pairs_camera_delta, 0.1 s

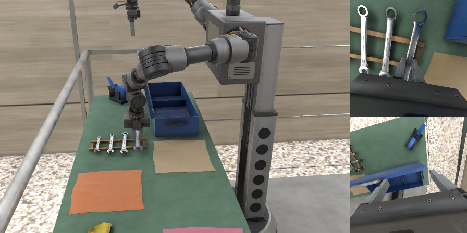R -229 -458 1900, 0 91 41, -12 -41 90, 110. L -168 99 1583, -2 85 53, 100 -3 8, 17. Base. Camera 786, 0 -91 -41

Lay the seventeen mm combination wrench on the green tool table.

R: position x=+0 y=+0 z=+0 | L: position x=+10 y=+2 z=-27 rotation rx=-0.1 ry=+0.2 rz=-0.4 grip=-17 | base forward=+0 left=+0 turn_left=+0.0
